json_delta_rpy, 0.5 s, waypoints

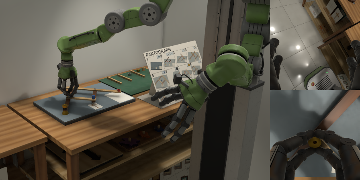R 303 -656 71, 0 0 -100, -100 0 0, 0, tips 19 -7 145, 18 6 145, -18 6 145, -18 -7 145. L 523 192 328, 41 -55 -73, -52 -80 31, 126, tips 18 74 147, 18 -74 147, -18 -74 147, -18 74 147. Base. Camera 1257 843 809, -64 -67 -38, -73 68 2

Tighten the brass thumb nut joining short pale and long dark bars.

{"right": {"position": {"x": 0.3, "y": -0.4, "z": 1.0}, "rotation": {"roll": 0.0, "pitch": 0.1, "yaw": 0.6}, "grip": 0.15, "thumb": {"thumb_x": 0.0, "thumb_y": -9.8, "thumb_z": 1.7}, "index": {"index_x": 0.0, "index_y": 11.0, "index_z": 2.2}, "middle": {"middle_x": 0.0, "middle_y": 10.4, "middle_z": 1.6}, "ring": {"ring_x": 0.0, "ring_y": -9.8, "ring_z": 1.7}}, "left": {"position": {"x": 0.1, "y": 0.0, "z": -0.1}}}
